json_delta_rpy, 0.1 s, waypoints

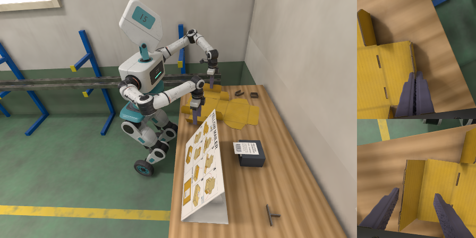R 483 -190 58, -1 0 -100, 3 100 0, 70. L 489 209 57, 0 4 -100, 2 100 4, 2. Base. Camera 722 -1038 820, -30 70 -65, 94 34 -7

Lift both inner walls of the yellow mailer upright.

{"right": {"position": {"x": -0.1, "y": 12.8, "z": -5.4}, "rotation": {"roll": -0.1, "pitch": -0.2, "yaw": 0.5}}, "left": {"position": {"x": -0.2, "y": 0.2, "z": -0.4}, "rotation": {"roll": 0.1, "pitch": 0.0, "yaw": -0.1}, "grip": 0.00}, "base": {"forward": 0.0, "left": 0.2, "turn_left": 0.0}}
